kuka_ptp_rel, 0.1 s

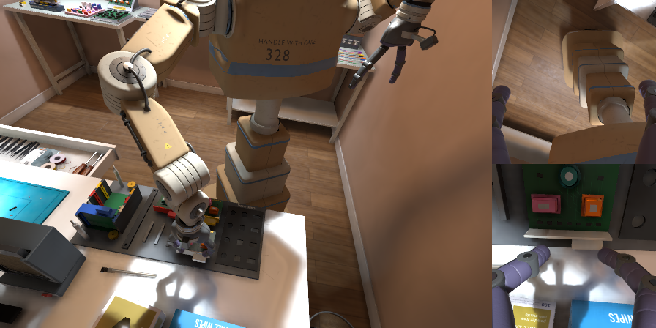R joints 75 44 -103 68 -63 -3 56, 422 -408 68, 2 -1 -100, 50 86 0, 48, tips 0 -32 146, 0 32 147. L joints 143 20 -103 119 -69 46 -77, 282 144 438, 0 0 -100, 0 -100 0, 126, tips 0 75 146, 0 -74 147. Torso joints 568. Base. Camera 682 -431 689, -61 33 -72, 37 92 11

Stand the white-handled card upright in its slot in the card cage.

R: PTP_REL {A1 -0.18, A2 -1.56, A3 -0.24, A4 -2.49, A5 -0.08, A6 1.10, A7 -0.76}
